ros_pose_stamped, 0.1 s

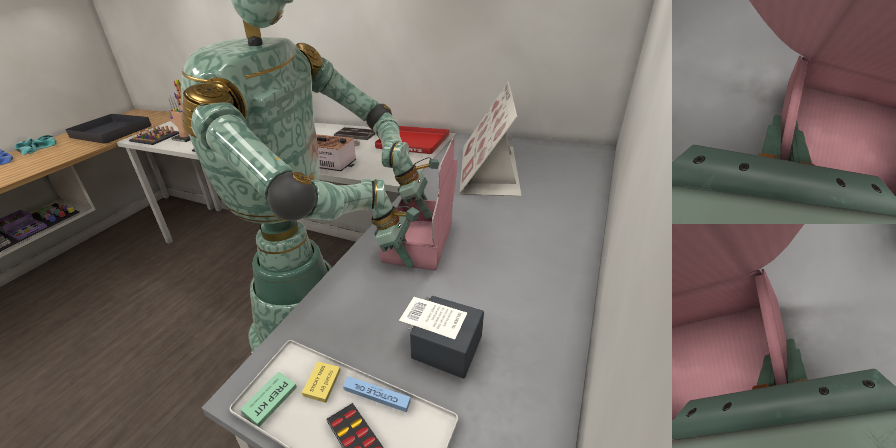R 476 -120 19, 43 -1 -90, -1 -100 1, 9. L 480 105 33, 46 0 -89, -1 -100 0, 9. Base. Camera 690 -937 671, -39 76 -52, 92 38 -13
right_pose: {position: {x: 0.4762, y: -0.1200, z: 0.0190}, orientation: {x: 0.975, y: -0.006, z: 0.221, w: 0.005}}
right_gripper: {position: 0.0091}
left_pose: {position: {x: 0.4804, y: 0.1051, z: 0.0333}, orientation: {x: -0.972, y: 0.008, z: -0.234, w: 0.000}}
left_gripper: {position: 0.0091}
base: {forward: 0.0000, left: 0.0000, turn_left: 0.000}

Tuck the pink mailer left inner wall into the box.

right_pose: {position: {x: 0.4773, y: -0.1213, z: 0.0145}, orientation: {x: 0.972, y: -0.006, z: 0.233, w: 0.008}}
right_gripper: {position: 0.0000}
left_pose: {position: {x: 0.4816, y: 0.1056, z: 0.0289}, orientation: {x: -0.973, y: 0.004, z: -0.231, w: 0.004}}
left_gripper: {position: 0.0043}
